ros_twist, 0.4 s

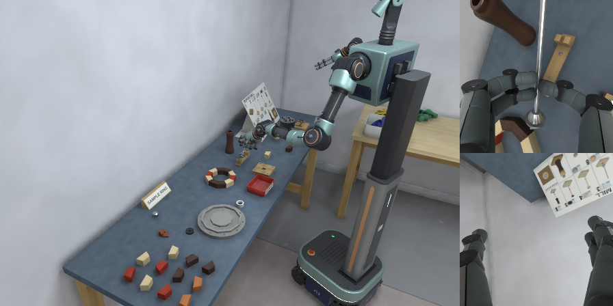R 531 -277 455, 72 5 -70, 11 98 18, 126, tips 0 -75 146, 12 74 147, -12 74 147. L 523 398 116, 65 -4 -76, -61 -62 -49, 0, tips 0 10 130, 12 -6 131, -12 -7 131. Base. Camera -682 1530 1028, 66 -56 -50, -64 -77 2

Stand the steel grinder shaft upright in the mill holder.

right_twist: {linear: {x: 0.000, y: 0.000, z: 0.000}, angular: {x: 0.00, y: 0.00, z: 0.00}}
right_gripper: {position: 0.126}
right_thumb: {thumb_x: 0.000, thumb_y: 0.000, thumb_z: 0.000}
right_index: {index_x: 0.000, index_y: 0.000, index_z: 0.000}
right_middle: {middle_x: 0.000, middle_y: 0.000, middle_z: 0.000}
left_twist: {linear: {x: -0.074, y: -0.003, z: 0.020}, angular: {x: -0.40, y: -0.57, z: 0.26}}
left_gripper: {position: 0.000}
left_thumb: {thumb_x: 0.000, thumb_y: 0.000, thumb_z: 0.000}
left_index: {index_x: 0.000, index_y: 0.000, index_z: 0.000}
left_middle: {middle_x: 0.000, middle_y: 0.000, middle_z: 0.000}
cmd_vel: {linear: {x: 0.000, y: 0.000}, angular: {z: 0.000}}
